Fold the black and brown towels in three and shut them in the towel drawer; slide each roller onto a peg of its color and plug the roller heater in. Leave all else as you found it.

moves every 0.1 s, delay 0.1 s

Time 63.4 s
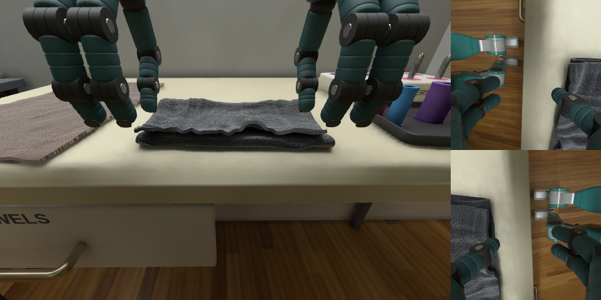C530 R523515299499598480501480402060t500461646i512538647m488538647e596467301 L478515298499598480500520598059t500539645i512462646m488462647e405470301 E500530

B500519500
B500522500
B500525500
B500528501
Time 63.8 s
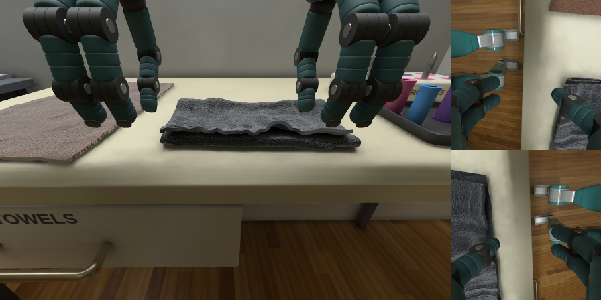C530 R523515299500598480501480402060t500461646i512538647m488538647e596467301 L478515298500598480500520598059t500539645i512462646m488462647e405470301 E500530

B500530501
B500532500
B500534500
B499536500
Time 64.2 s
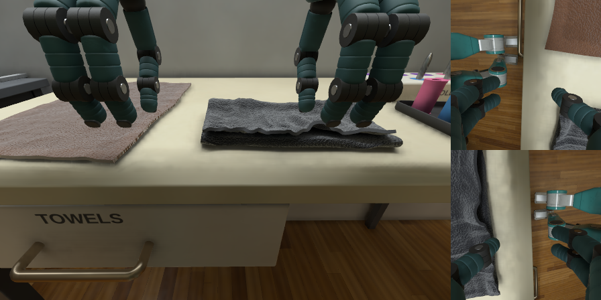C530 R523515299500598480501480402060t500461646i512538647m488538647e598467301 L478515298500598480500520598059t500539645i512462646m488462647e407470301 E500530

B499537500
B500538500
B500538501
B500539501
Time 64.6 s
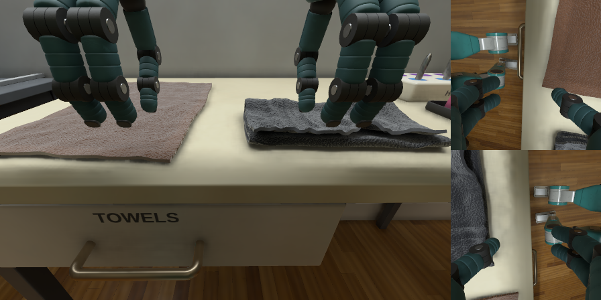C530 R523515299500598480501480402060t500461646i512538647m488538647e596467301 L478515298500598480500520598059t500539645i512462646m488462647e405470301 E500530

B500539500
B500538500
B500537500
B500536500
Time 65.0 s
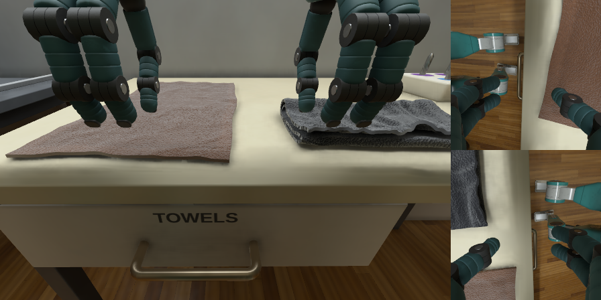C530 R523515299500598480501480402060t500461646i512538647m488538647e597467301 L478515298500598480500520598059t500539645i512462646m488462647e405470301 E500530

B500534500
B500532501
B500530501
B500529500
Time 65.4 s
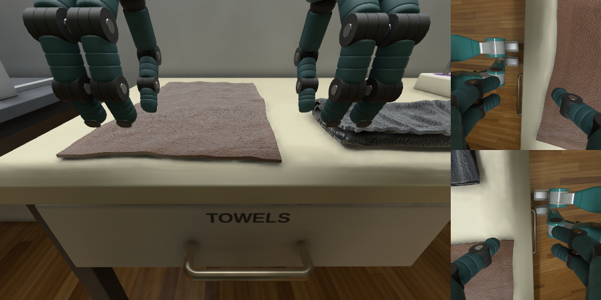C530 R523515299500598480501480402060t500461646i512538647m488538647e597467301 L478515298500598480500520598059t500539645i512462646m488462647e405470301 E500530

B500526500
B499523500
B499519500
B500516500
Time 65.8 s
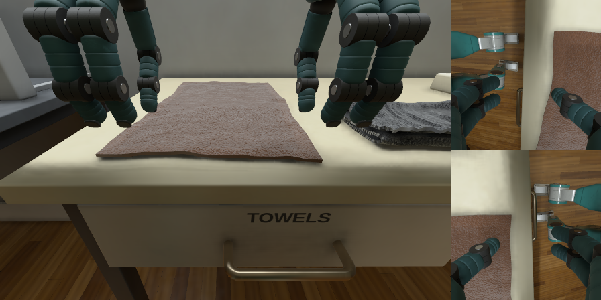C530 R523515299500598480501480402060t500461646i512538647m488538647e597467301 L478515298500598480500520598059t500539645i512462646m488462647e405470301 E500530

B500513500
B500509500
B500506500
hold
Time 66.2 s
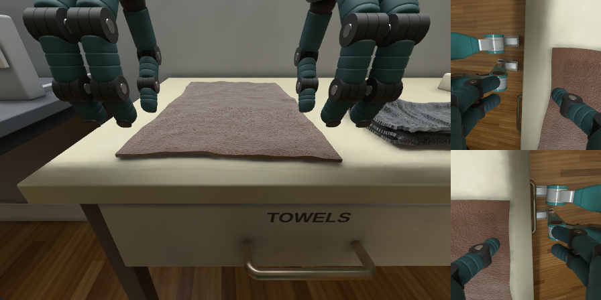C530 R523515299500598480501480402060t500461646i512538647m488538647e597467301 L478515298500598480500520598059t500539645i512462646m488462647e405470301 E500530

hold
hold
R501502503502500500500t500501500i500499500 L499501504502500500500t500499500m500501500
R501503507504500500500 L498503508504500500500
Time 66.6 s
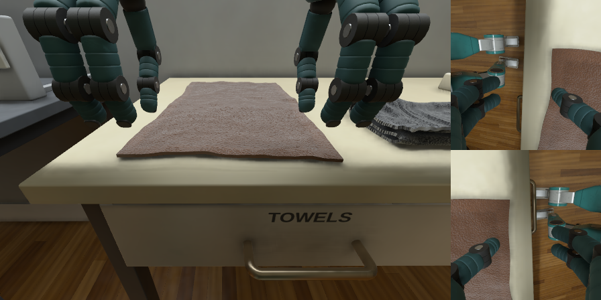C530 R523515299500598481501481402060t500461646i512538647m488538647e597467301 L478515299500598481500519598059t500539645i512462646m488462647e405470301 E500530

R501505511506500500500t500509499i500493499m500493499 L497506513506500500500t500491499i500506499m500507499
R502507513508500500500t500503500i500497500m500497500 L496507517508500500500t500497500i500503500m500503500
R502508514509500500500t500510498i500492499m500492499 L496507518509500500500t500490498i500508499m500508499
R502507514509500500500t500515497i500488498m500488498 L496507517509500499500t500486497i500512498m500512498
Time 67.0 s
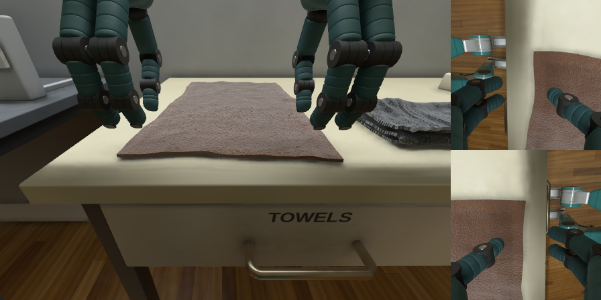C530 R523518305500600492501492400049t500467645i512533647m488533646e598468300 L476518305500600491500509600049t500533645i512467646m488467646e403470300 E500530

R502506512507501500500t500499500i500501500m500500501 L497506514508500499500t500501500i500500501m500500501
R501504508505501500500i500504501m500504501 L497504511506500500500t500506502m500496501
R501502504503500500500t500491502m500506501 L499502506t500509502
hold
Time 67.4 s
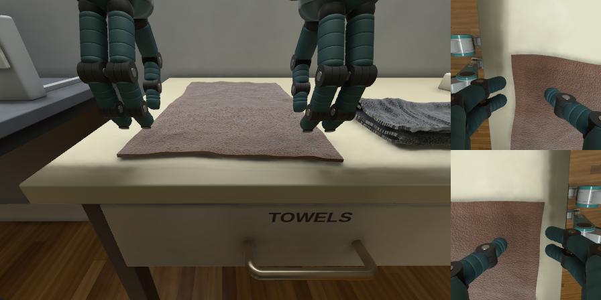C530 R524520309500600500500500400048t500467645i512532647m488532647e598468300 L475520310500600500500500600048t500533645i512468647m488468647e402470300 E500530

Ri500501500
hold
R500501500 L500500500
R500503501 L500503501
R500506502 L500507502
R500510504 L499511504
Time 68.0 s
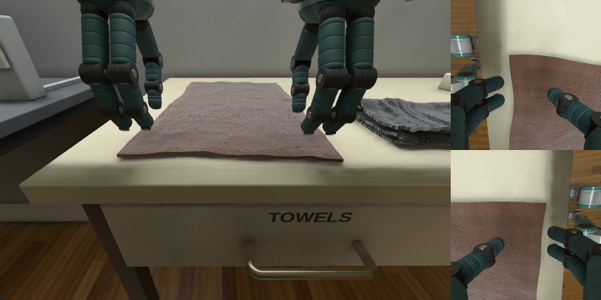C530 R524521309500600500500500400050t500466646i512533647m488533647e598469300 L475521311500600500500500600050t500534645i512467647m488467647e402471300 E500530

R501513505 L499513505
R501515505501500499500 L499515505
R501514504 L499515505501500500500
R500511504 L499512504
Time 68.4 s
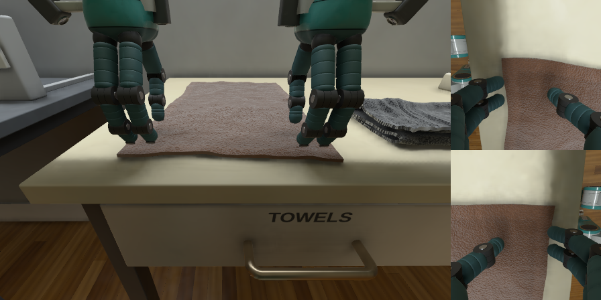C530 R524527311501600500500500400050t500466646i512533647m488533647e598472300 L475527313500600500500500600050t500534645i512467647m488467647e402474299 E500530

R500508503 L500508503
L500504502
R500501500
hold
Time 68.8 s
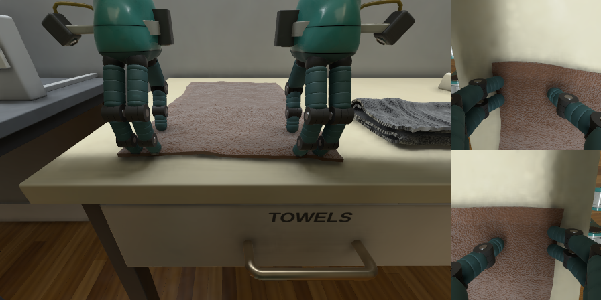C530 R524529312501600501500501400050t500466646i512533647m488533646e598473300 L475530314500600500500500600050t500534645i512467647m488467647e402475299 E500530

hold
R500501500 Li500500499
R500502500 L500502500
R500503500
L500502500
L500503500
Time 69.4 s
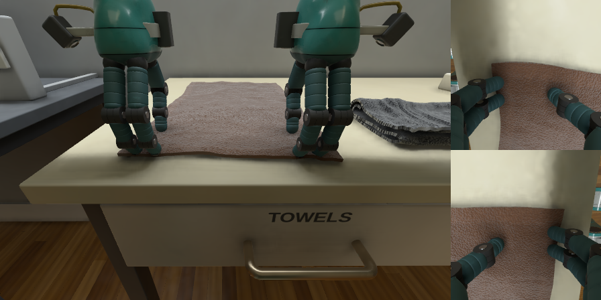C530 R524530312500600501500501400050t500466646i512533647m488533646e598473300 L475530314500600501500499600050t500534645i512467646m488467647e402476299 E500530

R500503500 Li500500501
hold
hold
Rm500501501
hold
Ri500501500 Lm500499500
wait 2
Rt500508498i500494499m500494499 Lt500492499i500506500m500505500
Rt500526492i500480495m500480495 Lt500474492i500520495m500520495
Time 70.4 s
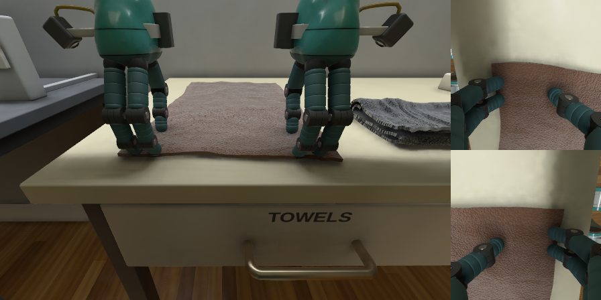C530 R524530312500600500500500400048t500467645i512532646m488532646e598474300 L475530314500600500500500600048t500533645i512468647m488468646e402476299 E500530

Rt500541481i500468489m500467489 Lt500459481i500533488m500532489
Rt500538480i500468488m500468488 Lt500462480i500533487m500533488
Rt500521490i500480493m500479493 L500501500t500518507i500488504m500488504
R500501500t500508499i500489498m500488497 Lt500530511i500478507m500478507
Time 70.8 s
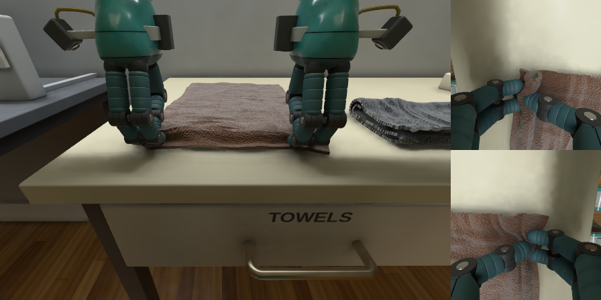C530 R524530312500600501500501400000t500497635i512510641m488510641e598474300 L475531314500600500500500600000t500506636i512489641m488489642e402476299 E500530

R500500500t500504502i500492500m500492499 L500500500t500535510i500475506m500474506
Rt500501503i500495500m500494500 Lt500518503i500482503m500481503
Rt500503501i500493498m500493498 Lt500511502i500488502m500486502
Rt500504500i500492498m500491498 Lt500506501
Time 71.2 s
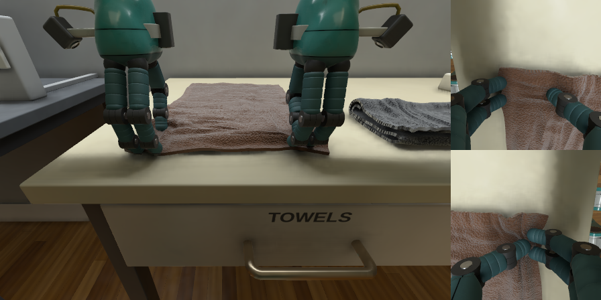C530 R524530312500600501500501400000t500495640i512509643m488509644e598474300 L475530314500600501500499600049t500534646i512468647m488467647e402476299 E500530

Rt500506498m500491497 Lt500504501m500493501
Rt500504499i500495498m500494498 Lt500502500m500495501
Rt500502500i500497499m500496499 Lt500501500i500496500m500496500
Rt500497501i500502500m500501500 Lt500500499m500497500
Rt500486504i500512502m500511502 Li500497500m500498500
Rt500479505i500519503m500518503 Lt500499500m500499500
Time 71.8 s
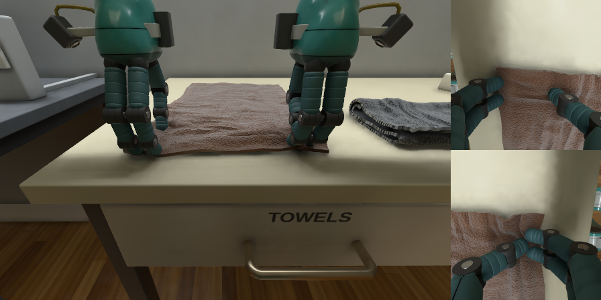C530 R524530312500600501500501400000t500493641i512508644m488508644e598474300 L475530314500600501500499600051t500534646i512467647m488466647e402476299 E500530

Rt500479504i500519503m500519503 L499502499i500499501m500500501
Rt500485502i500516502m500517502 Lt500498501i500500501m500501501
Rt500490501i500512501m500514501
Rt500493500i500510500m500511500 L500503500t500498500i500501500m500502500
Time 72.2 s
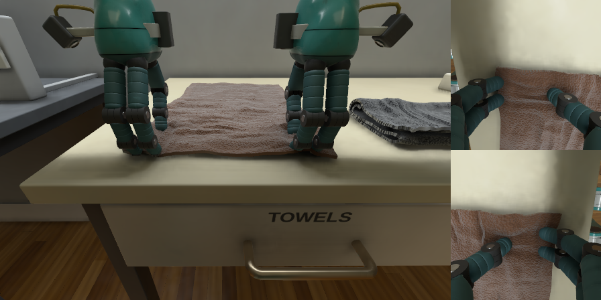C530 R524530312500600501500501400036t500473645i512526646m488525646e598474300 L475530314500600500500500600049t500533646i512467647m488467647e402476299 E500530

Rt500494500m500509500 Lt500498500i500501500m500502500
Ri500505501m500507501 Lt500498500i500502500m500503500
Rt500507499i500495500m500496500 Lt500498500i500503500
Rt500525492i500481496m500481496 Lm500503499
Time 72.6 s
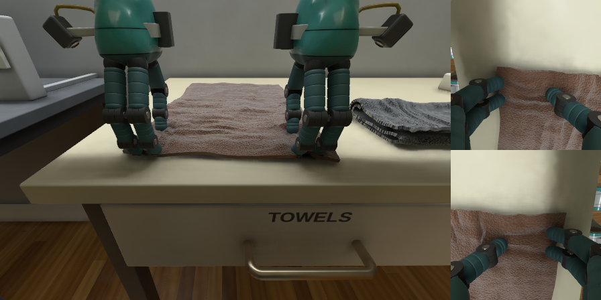C530 R524530312500600501500501400044t500470645i512531646m488531646e598474300 L475530314500600500500500600046t500531646i512468647m488468647e402476299 E500530

R500503500t500539481i500469489m500469489 Li500503500m500503499
Rt500536480i500469488m500469488 L500502500i500503500
Rt500519491i500481493m500480493 Lm500502500
R500501500t500508498i500489498m500489498 Lt500499499
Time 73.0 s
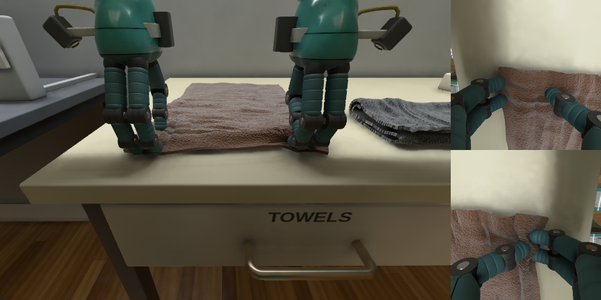C530 R524531312500600501500501400000t500497635i512510641m488510641e598474300 L475530314500600500500500600043t500531646i512470647m488471646e402476299 E500530

R500502500t500504501i500493500m500492500 L499503500i500502500
R500503500t500501502i500496500m500495500
Rt500497504i500499501m500499501
Rt500494505i500502502m500502502 Lm500499500
Rt500494504i500503502
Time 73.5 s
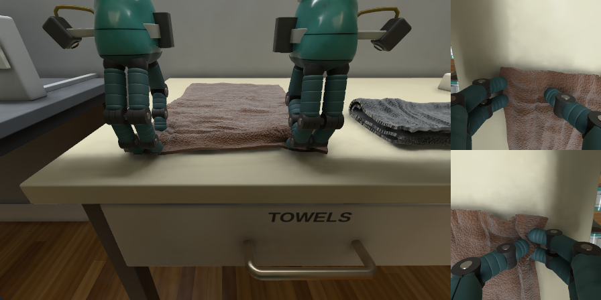C530 R524531312500600501500501400000t500495640i512510644m488510644e598474300 L475531314500600500500500600041t500530645i512471647m488472646e402476299 E500530

Rt500495503
Rm500503502
R501503500t500496502 Lt500500501m500498501
Ri500504502
R500503500t500496502m500503502 Li500501500
Li500500499
Lt500501500i500499500
Lt500496500i500504500m500503500
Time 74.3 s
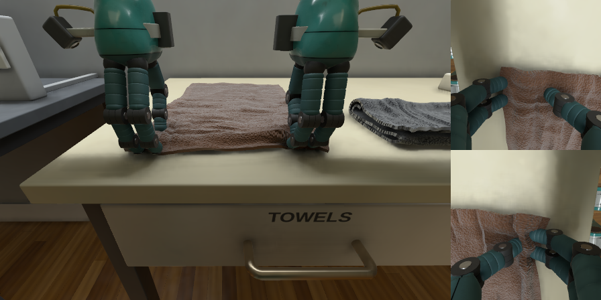C530 R524530312500600501500501400004t500490643i512512645m488510645e598474300 L475530314500600501500499600041t500530646i512471646m488471647e402476299 E500530

R501503500t500495502i500504502m500505502 Lt500495500m500505500
Rt500490502i500508502m500509502 Lt500495500
R500503500t500487502i500510502m500512502 Lt500499500i500500501m500501500
Rt500488501i500510501m500511501 Lt500484495i500512497m500512497
R500503500t500490501i500510501m500510501 Lt500469485i500524491m500524491
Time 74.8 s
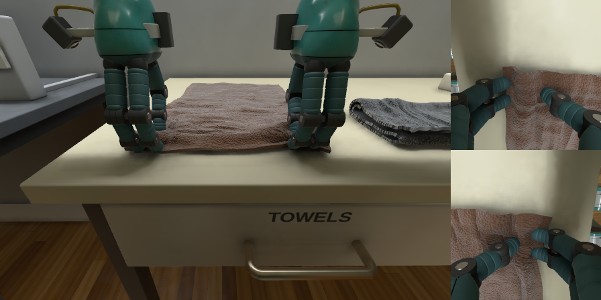C530 R524530312500600501500501400018t500482645i512517646m488516646e598474300 L475530314500600501500499600034t500525646i512475646m488475647e402476299 E500530

Rt500492501i500509501m500509501 L500503501t500464480i500530488m500529488
Ri500508501m500508501 Lt500478488i500520492m500520492
R501502499t500494501i500507501m500507501 L500501500t500489496i500511497m500511497
R501503499t500497501i500504501m500505501 L500502500t500494499i500507499m500506499
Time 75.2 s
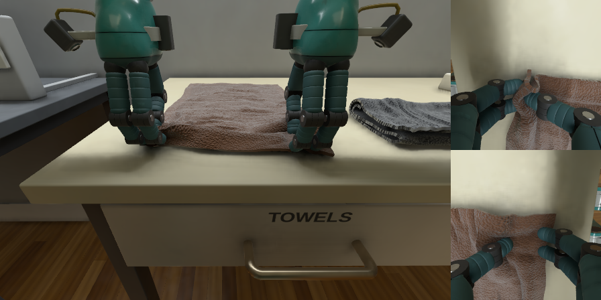C530 R524530312500600501500501400029t500476645i512522646m488522646e598474300 L475531314500600500500500600000t500506638i512490642m488490642e402476299 E500530

Rt500508498i500494499m500495499 Lt500498501i500503500m500503500
Rt500520493i500485496m500485496 L500503500t500503503i500499501m500499501
Rt500530486i500476491m500476491 Lt500504504i500498502m500498502
Rt500523489i500481493m500480493 Lt500505503m500497502
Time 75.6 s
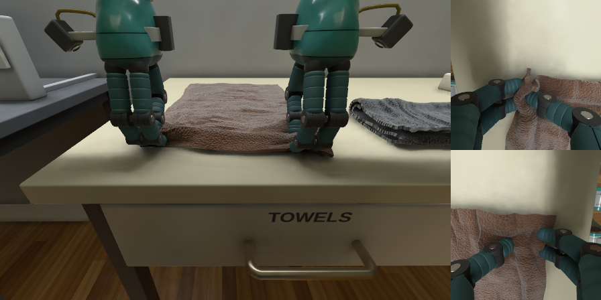C530 R524530312500600501500501400010t500487641i512514644m488515644e598474300 L475531314500600501500499600002t500508641i512489644m488489644e402476299 E500530

Rt500509498i500491498m500490498 Li500497502
R500501500t500502501i500496500m500496501 Lt500503502i500498502
R500502500t500497503i500500502m500500502 L500503499t500503502i500497502
R500503500 Lt500503502m500497502
Rt500496503i500501502m500502502
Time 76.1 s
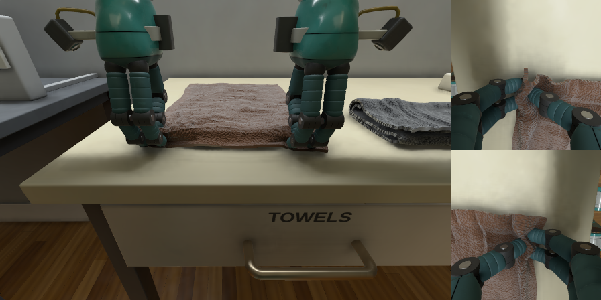C530 R524531312500600501500501400000t500491642i512509644m488509644e598474300 L475531314500600501500499600005t500511644i512489645m488488645e402476299 E500530

Rt500496503i500502502 L499503500
Rm500503502
Rt500496502i500504501m500504501 L500503500t500504501i500497501m500497501
R500503500t500493502i500507502m500507502 Lt500506501i500495501m500496501
Rt500491503i500508502m500508502 Lt500507501i500494501m500495501
Ri500508502m500508502 Lt500507502m500494502
R500503500t500492502i500508502m500508502 L499502500t500506502i500494502m500494502
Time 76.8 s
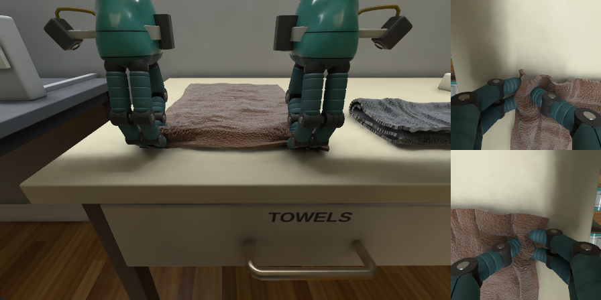C530 R524530312500600501500501400009t500486644i512513645m488513645e598474300 L475531314500600501500499600012t500515644i512486645m488486645e402476299 E500530

Rt500499502i500501502m500501502 Lt500501502i500499502m500500502
R501503500t500512496i500491498m500492498 L500503500t500495498i500503499m500503499
R501503500t500528485i500478490m500479491 Lt500477489i500517493m500517493
Rt500538472i500468481m500469482 Lt500464477i500529485m500529485
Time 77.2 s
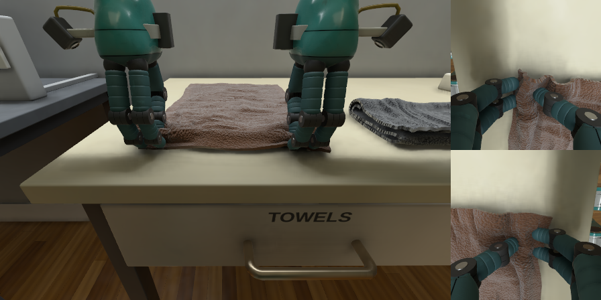C530 R524530312500600501500501400003t500490643i512511645m488511645e598474300 L475531314500600501500499600011t500514644i512486646m488487646e402476299 E500530

Rt500531477i500473484m500473485 Lt500466475i500529484m500529483
R500501500i500473485 Lt500469477m500527485
R500501500
R500502500 L499502500
R500503500t500530477 L499503500i500526485
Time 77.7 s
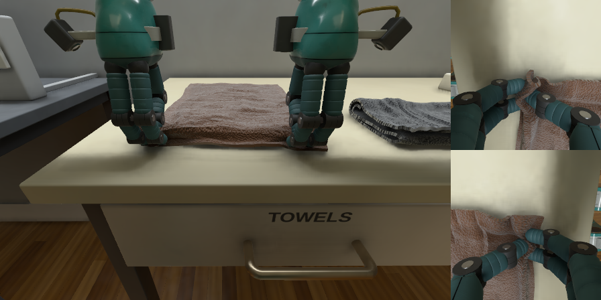C530 R524531312500600501500501400000t500495641i512507643m488507643e598474300 L475531314500600501500499600000t500506641i512492643m488493643e402476299 E500530

Rm500474485
hold
hold
R500503500
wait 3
R501499500 L500498499
R501494499 L500493498
R501487499 L500487497
R501482498 L500481495m500526485
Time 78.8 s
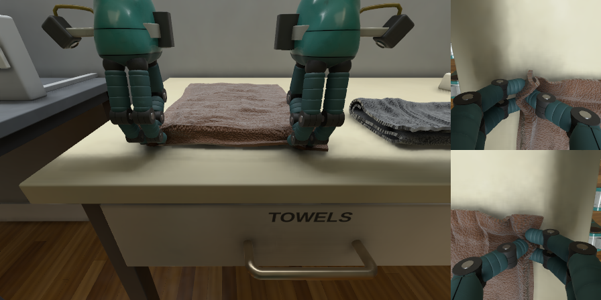C530 R525529312500600500500500400000t500495641i512507643m488507643e598473300 L475529313500600500500500600000t500506641i512492643m488493643e402475299 E500530

R501480495499500500500 L500480492499500500500t500469477
R500482492 L501481490
R500484490 L501483488
R501485487 L500485486
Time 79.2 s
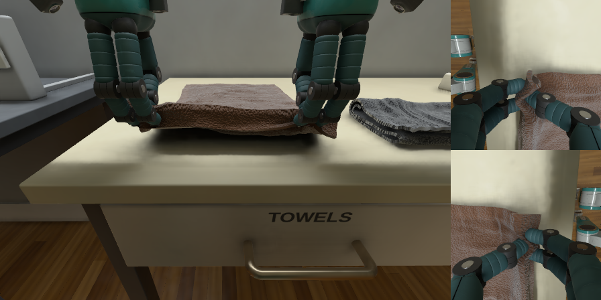C530 R525522310500600500500500400000t500495641i512507643m488507643e598469300 L475522310500600500500500600000t500506641i512492643m488493643e402472299 E500530

R501486485 L500487484
R500487483 L500487483
R500488483 L499488482
R500489482 L499489482
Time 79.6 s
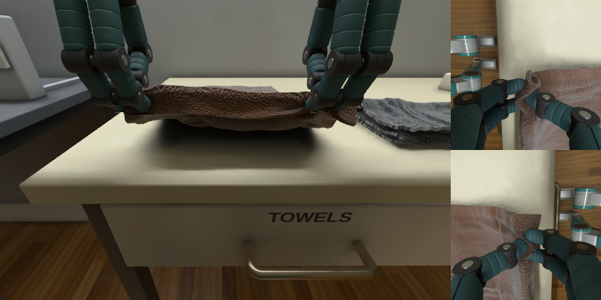C530 R525515302500600500500500400000t500495641i512507643m488507643e599465300 L475515302500600500500500600000t500506641i512492643m488493643e402468300 E500530

R500489482 L500489482
R500489482 L500489482
R500489482 L500489482
R500489482 L499489482
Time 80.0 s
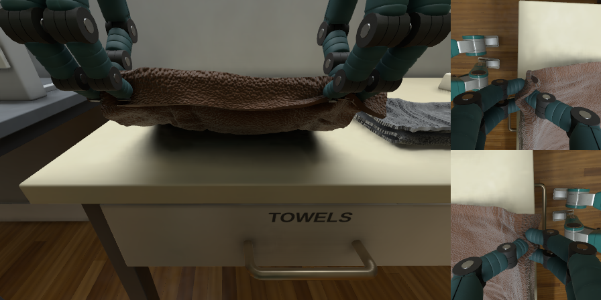C530 R525510294500600500500500400000t500495641i512507643m488507643e598462300 L475510295500600500500500600000t500506641i512492643m488493643e402465300 E500530

R500488482 L499488482
R500489483 L499489482
R500492486 L500492486
R500494490 L500494490
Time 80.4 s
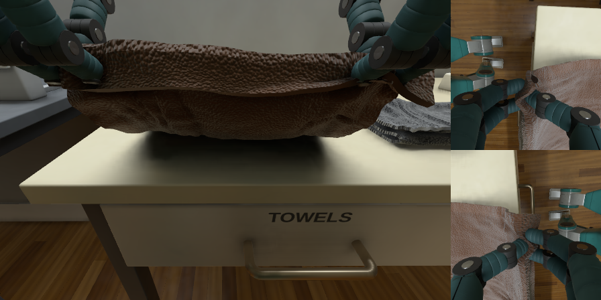C530 R525505287500600500500500400000t500495641i512507643m488507643e597459300 L475505287500600500500500600000t500506641i512492643m488493643e403461300 E500530

R500497495 L500497495
L500499498
hold
hold
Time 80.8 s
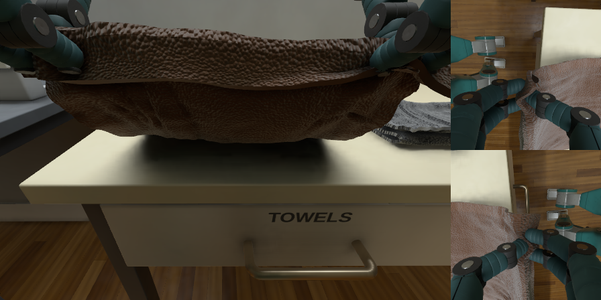C530 R525504285500600500500500400000t500495641i512507643m488507643e597458300 L475504285500600500500500600000t500506641i512492643m488493643e404461301 E500530

hold
R501500503 L500500504
R501501507 L500501508
R501502512e504500498 L500502512
R501502516e505501498 L501502515
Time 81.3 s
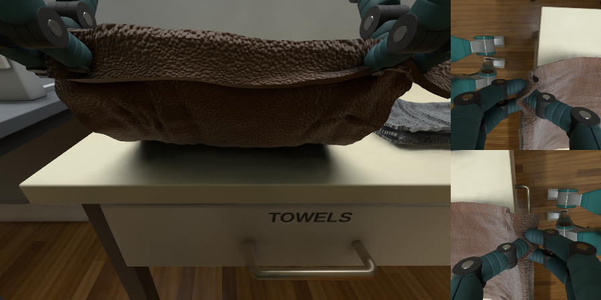C530 R525504288500600499500499400000t500495641i512507643m488507643e598459300 L475504288500600500500500600000t500506641i512492643m488493643e403461300 E500530

R501502517e504501498 L501502517
R501502517 L501502517
R500503517501500501500 L501502517
R501504517 L501503517
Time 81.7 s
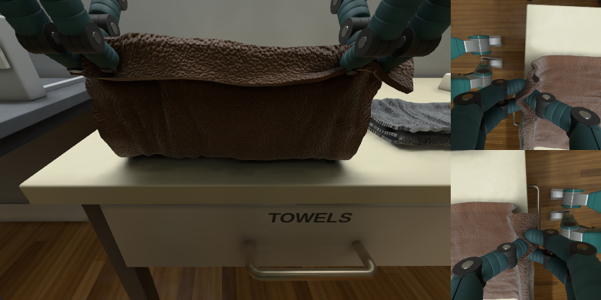C530 R525505295500600500500500400000t500495641i512507643m488507643e599460299 L476505295500600499500501600000t500506641i512492643m488493643e403463300 E500530

R501504517 L501504517
R501504516 L501505517
R500505516 L500505516
R500506516 L500506515
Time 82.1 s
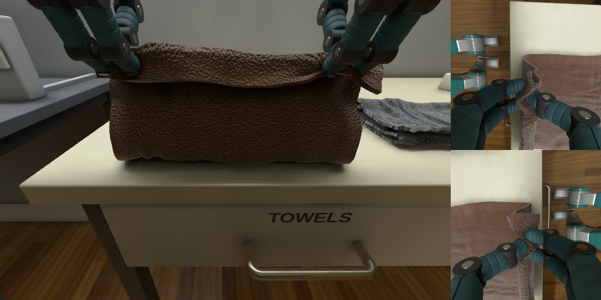C530 R526507303500600500500500400000t500495641i512507643m488506643e600462299 L476507303500600499500501600000t500506641i512492643m488493643e403464300 E500530

R500507515 L500507516
R500507515 L501508515
R500508515 L501508514
R500509514 L500509514
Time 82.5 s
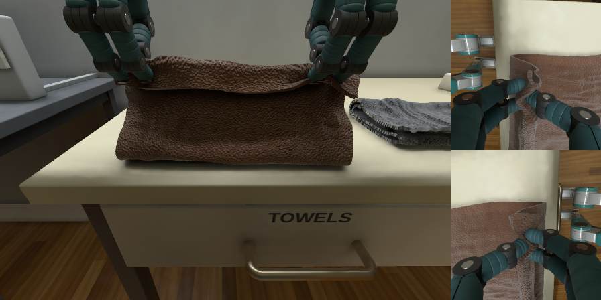C530 R525510309500600500500500400000t500495641i512507643m488506643e599464299 L476511309500600499500501600000t500506641i512492643m488493643e404467301 E500530

R500510513 L500510514
R500511513 L500511514
R500512513 L500511513
R500512512 L500512512
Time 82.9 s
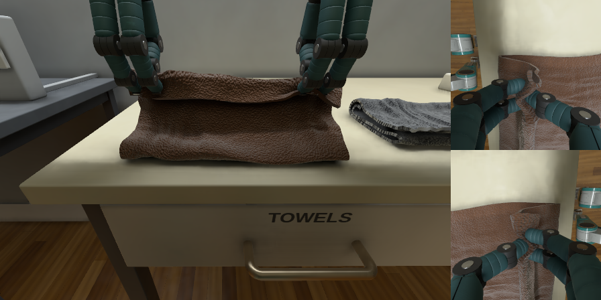C530 R525515315500600500500500400000t500495641i512507643m488506643e598467300 L476515315500600499500501600000t500506641i512492643m488493643e404469301 E500530

R500513511 L500513511
R500512510 L500512510
R500510508 L500510508
R500507505 L500507506e502500501
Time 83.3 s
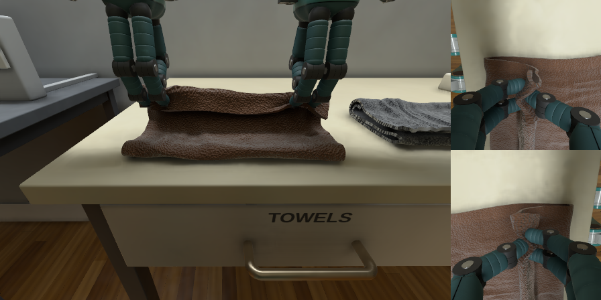C530 R525520319500600500500500400000t500495641i512507643m488506643e598470300 L476520320500600499500501600000t500506641i512492643m488493643e405472301 E500530

R500504503 L500504503
hold
hold
hold
R500501502 L500501501
